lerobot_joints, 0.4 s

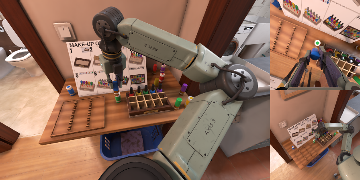R joints 51 106 -60 118 -66 101 41, 607 96 157, 12 8 -99, 55 -83 0, 24. Torso joints 543. Base. Camera 238 1 476, 72 1 -70, 1 -100 0
{"j1.pos": 51.0, "j2.pos": 106.3, "j3.pos": -60.0, "j4.pos": 118.0, "j5.pos": -66.2, "j6.pos": 100.6, "j7.pos": 41.0, "grip.pos": 20, "t1.pos": 542.6, "forward.pos": 0.0, "left.pos": 0.0, "turn_left.pos": 0.0}

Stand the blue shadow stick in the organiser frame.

{"j1.pos": 65.1, "j2.pos": 105.7, "j3.pos": -59.6, "j4.pos": 121.9, "j5.pos": -64.0, "j6.pos": 99.2, "j7.pos": 32.3, "grip.pos": 13, "t1.pos": 542.5, "forward.pos": -0.1, "left.pos": 0.0, "turn_left.pos": 0.0}
